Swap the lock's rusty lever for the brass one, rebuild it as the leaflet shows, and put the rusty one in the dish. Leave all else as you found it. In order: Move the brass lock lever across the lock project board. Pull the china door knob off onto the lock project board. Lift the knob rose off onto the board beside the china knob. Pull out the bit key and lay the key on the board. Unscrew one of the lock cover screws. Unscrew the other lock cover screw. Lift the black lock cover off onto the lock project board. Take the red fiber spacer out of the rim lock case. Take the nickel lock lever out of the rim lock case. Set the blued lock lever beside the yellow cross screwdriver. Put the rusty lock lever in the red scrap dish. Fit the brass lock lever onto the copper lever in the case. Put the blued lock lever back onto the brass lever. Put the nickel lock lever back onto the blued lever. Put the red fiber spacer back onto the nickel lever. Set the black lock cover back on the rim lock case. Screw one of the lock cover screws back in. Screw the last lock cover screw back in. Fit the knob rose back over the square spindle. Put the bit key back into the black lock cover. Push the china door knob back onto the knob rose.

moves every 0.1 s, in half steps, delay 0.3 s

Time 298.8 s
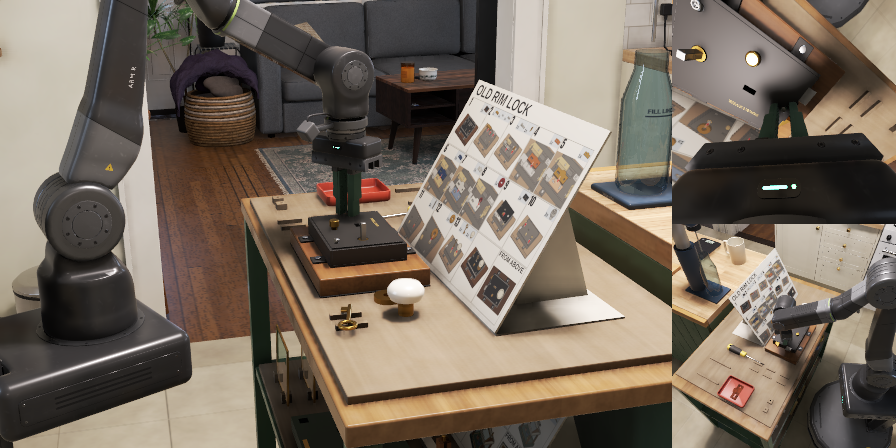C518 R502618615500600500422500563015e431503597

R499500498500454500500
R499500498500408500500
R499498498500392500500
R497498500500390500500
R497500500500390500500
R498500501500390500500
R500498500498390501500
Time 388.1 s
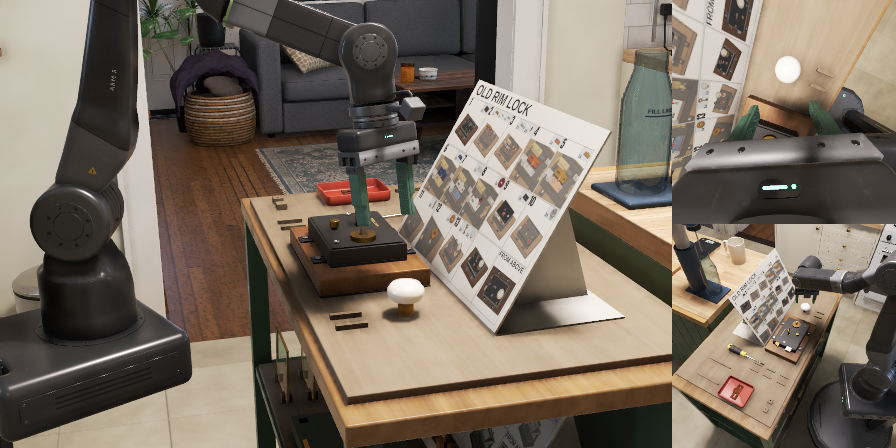C518 R517603556505599490415499448072e436503580

R510552478
R503544492
R500526500
hold
hold
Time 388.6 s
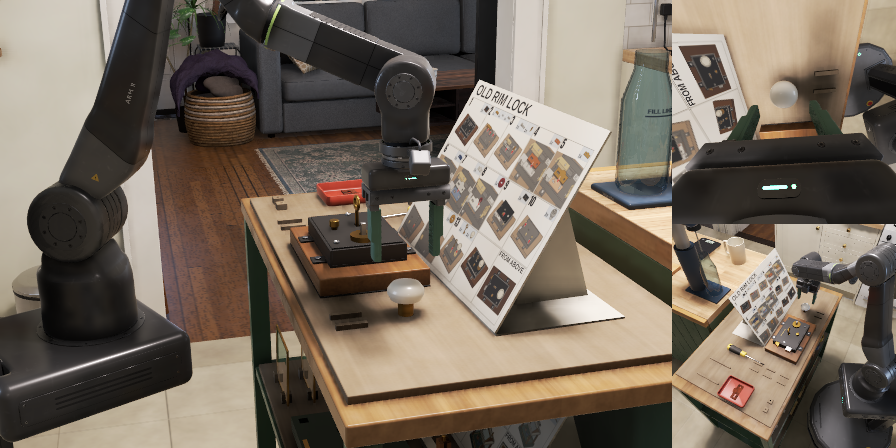C518 R522615547500600500402500478072e448508575

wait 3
R496498501
hold
hold
R498498501
R498498501500502500500
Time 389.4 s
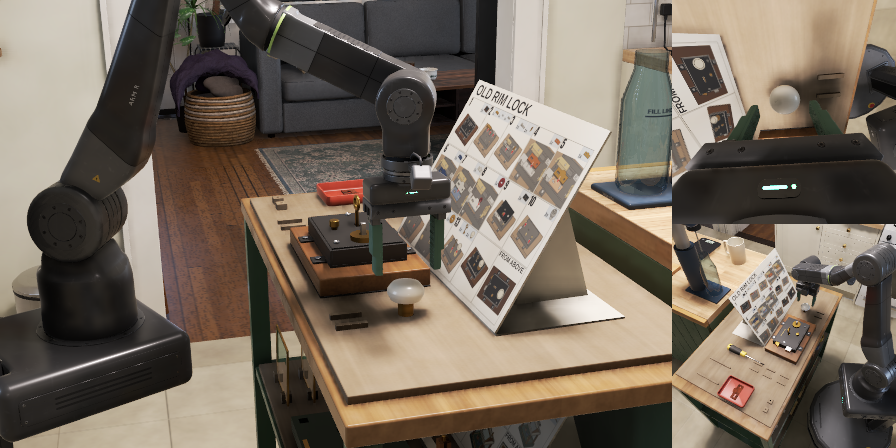C518 R521617547500600499403500477072e448509575

hold
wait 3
R498514501
R498532501
R498538501
R497534500
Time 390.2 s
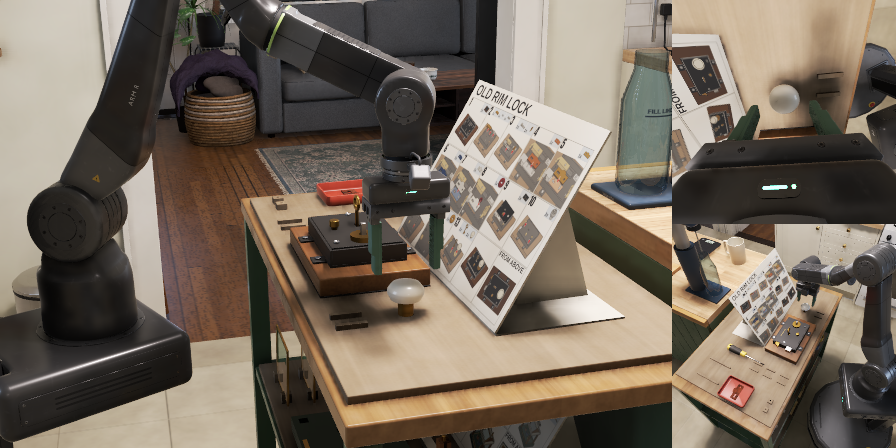C518 R522617547500600499402500478072e449509575

R496526501
R498516501
hold
hold
R497498500
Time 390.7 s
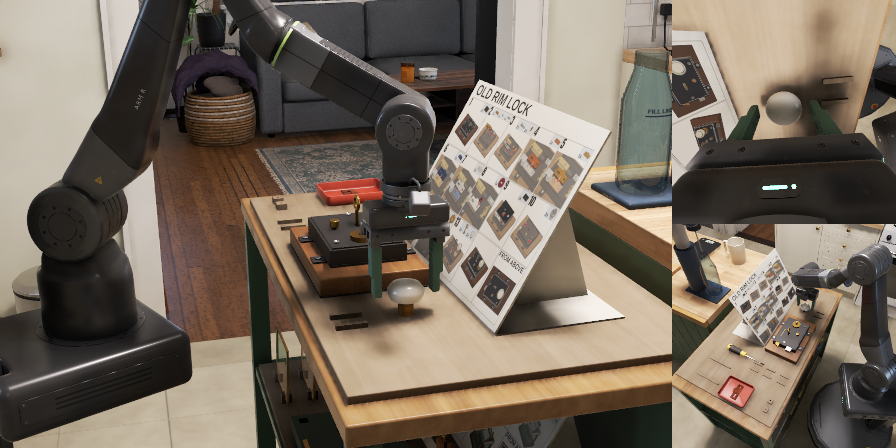C518 R521627547500600500402500478072e453511574

hold
R497498500500500500493
hold
R498498501
hold
R498500501500500500493
hold
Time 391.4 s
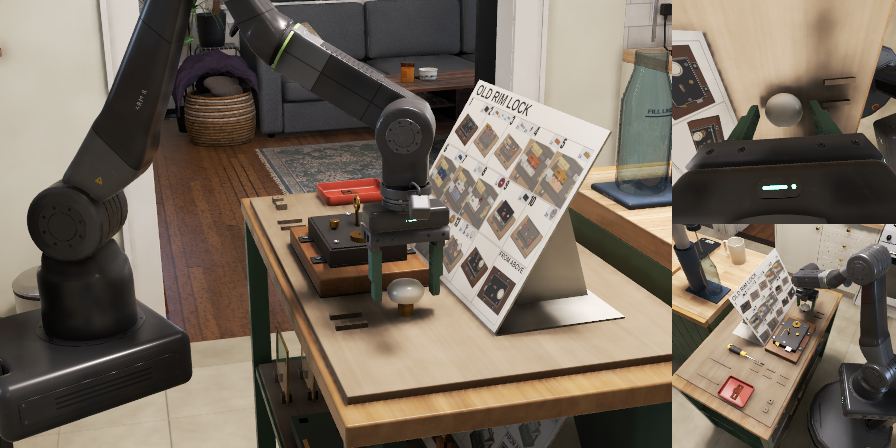C518 R521627547500600500402500478067e453511574

R498498501502500499493
hold
R497498500500500500493
hold
hold
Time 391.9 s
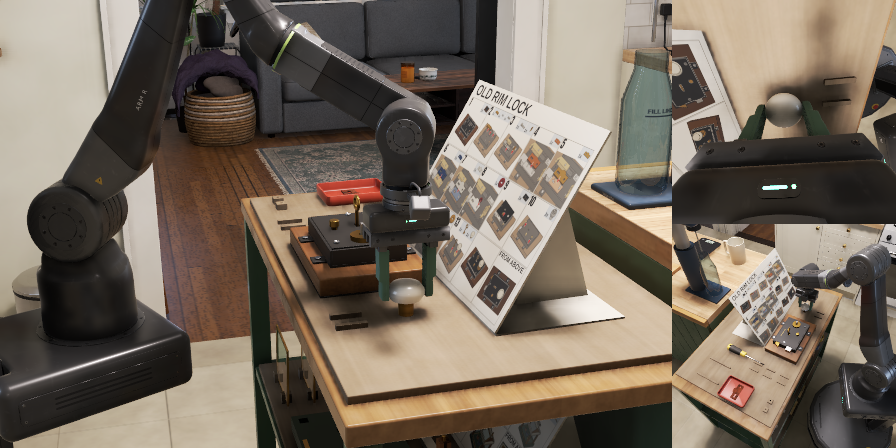C518 R522627547500600500402500478052e453511574

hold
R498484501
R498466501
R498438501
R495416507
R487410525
